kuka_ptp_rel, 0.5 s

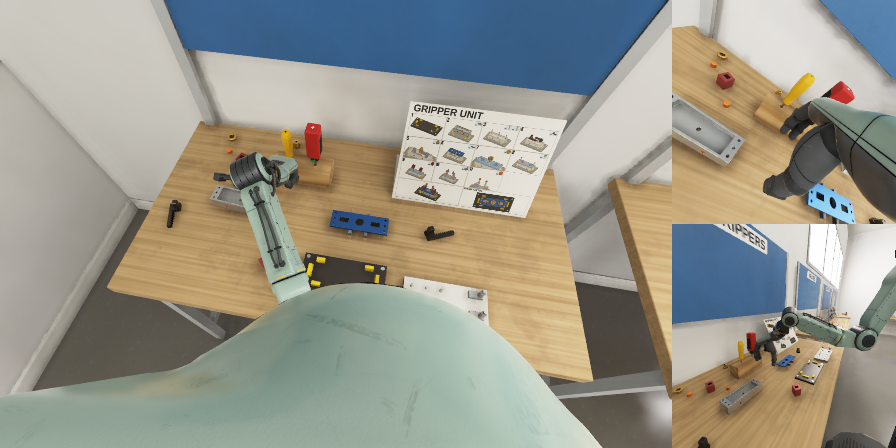R joints -36 18 93 -22 -81 35, 603 304 121, 0 -1 -100, 100 -3 0, 82, tips 20 6 149, 30 107 150, 8 107 150, -13 48 80. Torso joints 773. Base. Camera 95 16 887, 49 12 -86, 24 -97 0

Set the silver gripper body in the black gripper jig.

PTP_REL {A1 -9.64, A2 11.17, A3 -23.59, A4 -5.58, A5 7.32, A6 14.08}
GRIP(81.8)
